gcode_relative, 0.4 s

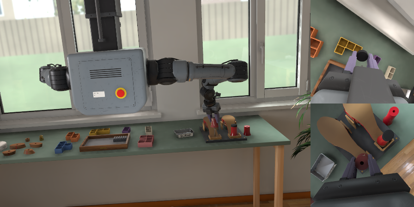R 463 -499 114, 35 -21 -91, -52 -85 -1, 35. L 658 250 176, 45 0 -89, 37 -91 18, 34. Base. Camera -1290 -316 655, 97 10 -23, 8 -99 -8

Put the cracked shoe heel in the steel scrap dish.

T1 G91 G1 X30.2 Y56.0 Z27.8 A0.0 B0.4 C7.2 S24.0
T2 G91 G1 X0.0 Y0.0 Z0.0 A0.0 B0.0 C0.0 S20.4
